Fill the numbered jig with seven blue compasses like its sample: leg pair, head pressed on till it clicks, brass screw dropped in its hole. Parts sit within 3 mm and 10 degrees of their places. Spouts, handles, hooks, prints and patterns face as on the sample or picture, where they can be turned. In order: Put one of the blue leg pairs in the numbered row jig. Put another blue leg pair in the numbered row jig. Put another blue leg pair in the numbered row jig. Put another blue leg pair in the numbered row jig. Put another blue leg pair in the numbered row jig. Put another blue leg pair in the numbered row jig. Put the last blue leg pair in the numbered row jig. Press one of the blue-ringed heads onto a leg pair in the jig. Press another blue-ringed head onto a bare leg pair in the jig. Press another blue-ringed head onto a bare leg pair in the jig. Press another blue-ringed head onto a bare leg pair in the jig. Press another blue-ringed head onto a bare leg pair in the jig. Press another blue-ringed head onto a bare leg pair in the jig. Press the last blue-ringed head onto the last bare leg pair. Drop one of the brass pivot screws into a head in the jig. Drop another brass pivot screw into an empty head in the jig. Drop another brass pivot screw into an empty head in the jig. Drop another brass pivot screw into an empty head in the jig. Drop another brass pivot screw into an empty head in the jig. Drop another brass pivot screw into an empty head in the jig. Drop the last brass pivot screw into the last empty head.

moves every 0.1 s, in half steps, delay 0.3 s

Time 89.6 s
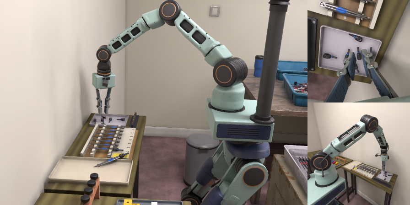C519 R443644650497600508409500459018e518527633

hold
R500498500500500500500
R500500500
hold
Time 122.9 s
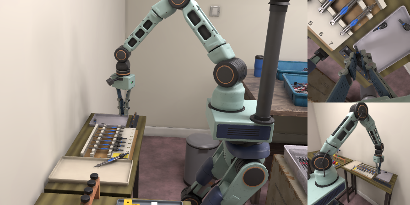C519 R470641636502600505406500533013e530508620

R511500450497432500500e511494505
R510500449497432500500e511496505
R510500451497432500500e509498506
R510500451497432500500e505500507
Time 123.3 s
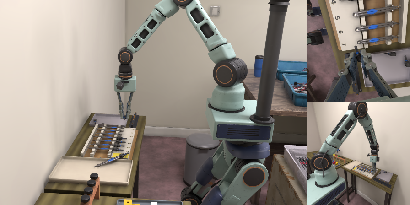C519 R472641625500600504402500481013e532506620

R510504451498432497500e500504507
R508510453498432497500e494510509
R508518455499430498500e486514512
R506528464499434498500e480518514
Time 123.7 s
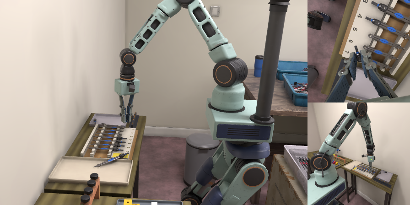C519 R474641614499600502424500434013e533506621

R504536475499438498500e476526517
R503534483499448498500e478526518
R503524493500464500500e485520513
R500516497500478500500
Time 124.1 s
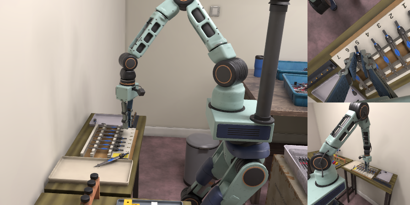C519 R476646605500600500467501405013e529510624

R500510500500486500500
R498506501500492500500
hold
hold
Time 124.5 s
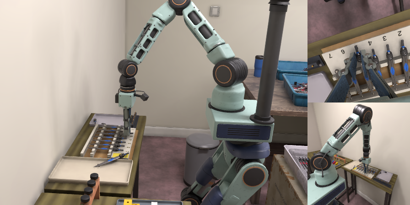C519 R476651604501600500492500400013e527513627

R502500499500500500500
hold
R499500498
R496502501
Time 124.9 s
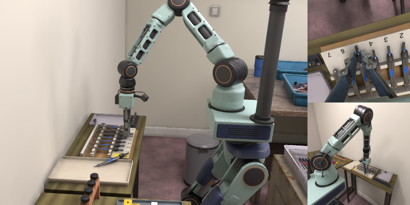C519 R476651604501600500495500400013e527514627

R496506501
R497508500
R500510500
R500500500
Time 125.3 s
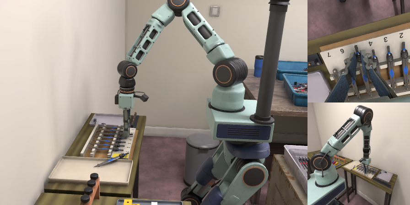C519 R475652604501600500495500400013e526514627

hold
hold
hold
hold
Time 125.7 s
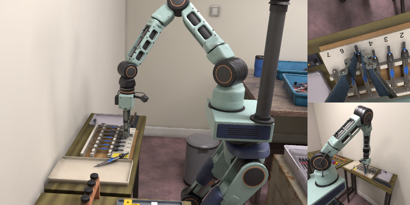C519 R475652604501600500495500400013e526514627

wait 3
R497500500
R493500500
R488500501
R488500501
R488500501
